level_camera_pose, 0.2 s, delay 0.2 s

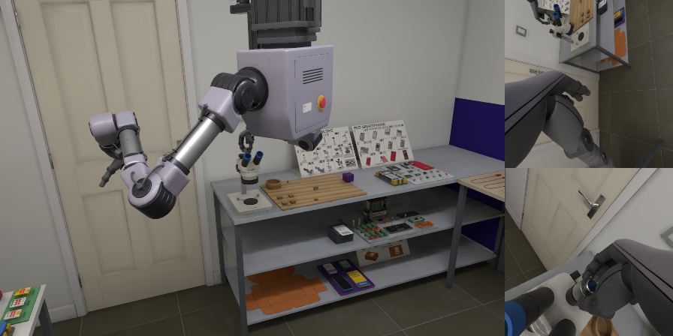R -57 548 1870, 0 100 -1, -69 1 72, 26, tips 13 26 124, 22 67 125, 5 67 125, -11 40 60, -27 38 55. L -471 427 1151, -43 91 0, -48 -23 -85, 96, tips 15 12 123, 26 -106 124, 5 -106 125, -16 -106 122, -40 -102 103. Base. Camera 1639, -2 33 94, 100 5 0
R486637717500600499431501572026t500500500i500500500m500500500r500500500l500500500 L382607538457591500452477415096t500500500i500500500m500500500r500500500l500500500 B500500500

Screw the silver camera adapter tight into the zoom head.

R486637718500600499510501599012t504513497i499494499m500492498r500502496l500501497 L382607538457590500452477415096i500499500
